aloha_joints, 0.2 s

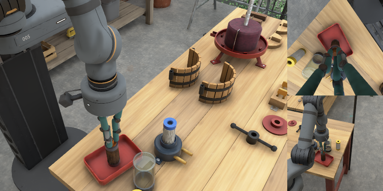R joints 32 -37 40 122 -6 21 -91, 510 -61 875, 0 0 -100, -100 0 0, 14. Torso joints 804. Base. Camera 863 -373 1465, -45 58 -68, 79 61 0
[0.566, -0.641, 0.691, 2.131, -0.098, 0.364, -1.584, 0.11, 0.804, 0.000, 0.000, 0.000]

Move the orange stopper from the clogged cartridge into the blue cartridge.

[0.565, -0.640, 0.673, 2.134, -0.103, 0.382, -1.588, 0.00, 0.804, 0.000, 0.000, 0.000]
